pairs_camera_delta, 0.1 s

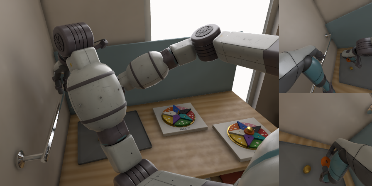R -224 163 1070, 2 86 51, -97 -10 21, 22, tips 24 28 133, 25 87 135, 9 55 86. L -237 4 743, 5 86 50, 74 30 -60, 119, tips 21 14 152, 30 -130 154, 6 -130 154. Base. Camera 723, -5 -86 -50

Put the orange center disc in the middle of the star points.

R: position x=+54 y=-21 z=-1 rotation rx=+0.1 ry=+9.2 rz=+5.1 grip=-2 thumb thumb_x=+0 thumb_y=+1 thumb_z=-1 index index_x=+0 index_y=-3 index_z=-1 middle middle_x=+0 middle_y=+0 middle_z=+0 | L: position x=+1 y=+0 z=+0 rotation rx=-0.1 ry=+0.0 rz=+0.0 thumb thumb_x=+0 thumb_y=+0 thumb_z=+0 index index_x=+0 index_y=+0 index_z=+0 middle middle_x=+0 middle_y=+0 middle_z=+0 | base forward=+0 left=+0 turn_left=+0.0
